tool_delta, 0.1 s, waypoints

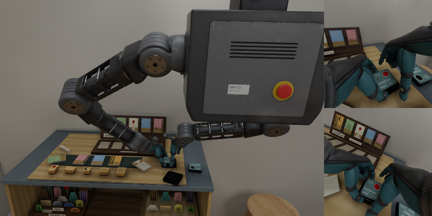R 60 606 997, -21 98 1, 5 0 100, 71, tips 15 -12 123, 15 105 124, 6 43 75, -10 40 66. L 28 625 1002, 54 84 -7, -16 2 -99, 42, tips 19 -8 124, 16 -86 125, 6 -43 72, -10 -41 64. Base. Camera 652, 1 33 95, 100 -2 0

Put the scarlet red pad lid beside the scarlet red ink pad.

R500499507502503496474t500518501i500481501m500500501r500500500 L498502503500500500496t497498500i500501500m500500499r500500500 B500500500
